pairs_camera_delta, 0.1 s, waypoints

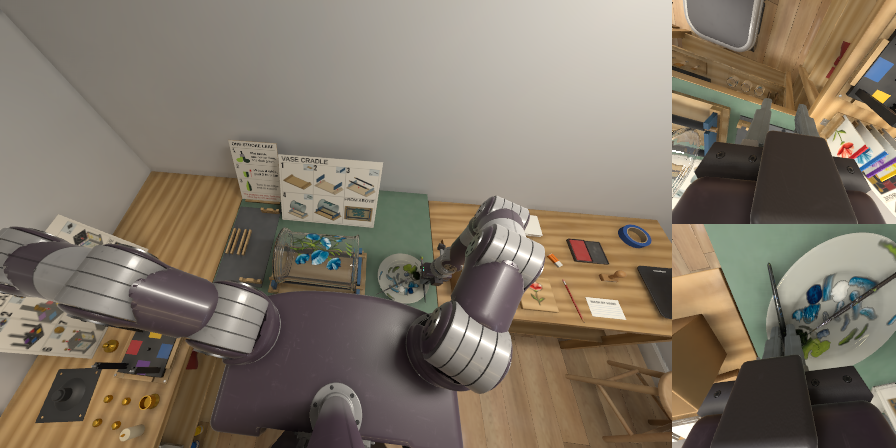R 350 222 996, -10 49 86, -99 -13 -4, 9. L -401 309 794, 1 48 87, -100 7 -3, 36. Base. Head 6 60. Camera 1006, 0 -50 -87

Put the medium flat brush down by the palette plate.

R: position x=+0 y=-1 z=+0 rotation rx=+0.4 ry=-0.1 rz=+0.1 grip=-1 | L: position x=+0 y=+0 z=+0 rotation rx=-0.2 ry=+0.3 rz=+0.6 | base forward=+0 left=+1 turn_left=+0.0 | head pan=+0.0 tilt=-0.1
